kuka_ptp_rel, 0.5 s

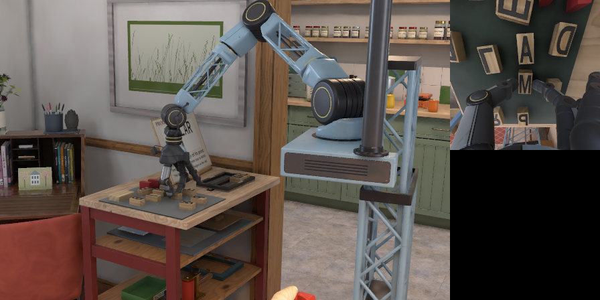R joints 43 58 43 108 116 -41 -40, 675 -127 33, 0 -2 -100, -19 -98 2, 25, tips 0 -25 176, 30 121 160, 0 23 178, -30 119 162. Torso joints 636. Base. Camera -229 1670 616, 36 -91 -21, -93 -37 1

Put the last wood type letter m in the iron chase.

PTP_REL {A1 1.01, A2 -1.16, A3 1.10, A4 0.46, A5 1.05, A6 -0.85, A7 -0.96}
GRIP(21.4)
SET_index({index_x 0.0, index_y 0.2, index_z 0.4})
SET_ring({ring_x 0.0, ring_y -2.6, ring_z 2.2})
